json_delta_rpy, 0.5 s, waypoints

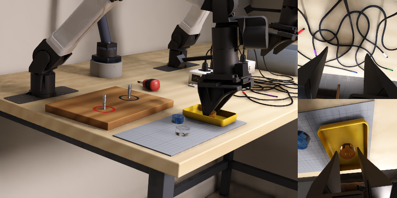R 470 -143 24, 15 0 -99, -6 100 -1, 39. L 400 296 109, -6 -1 -100, 6 100 -2, 75. Camera 1040 -1112 353, -59 76 -27, 78 63 6

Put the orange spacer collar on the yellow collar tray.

{"right": {"position": {"x": -3.2, "y": -0.5, "z": 22.5}, "rotation": {"roll": 0.4, "pitch": 0.2, "yaw": 0.1}, "grip": 0.74}}
